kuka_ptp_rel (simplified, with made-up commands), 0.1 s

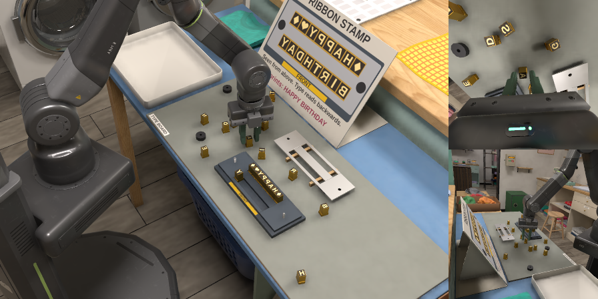R joints 34 47 93 0 40 99, 415 -322 42, 0 0 -100, 74 -68 0, 26. Torso joints 445. Base. Camera -471 -849 1072, 57 39 -72, 56 -83 -1

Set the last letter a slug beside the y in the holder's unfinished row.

PTP_REL {A1 0.03, A2 0.13, A3 -0.23, A4 0.02, A5 0.23, A6 -0.23}
GRIP(0.2)
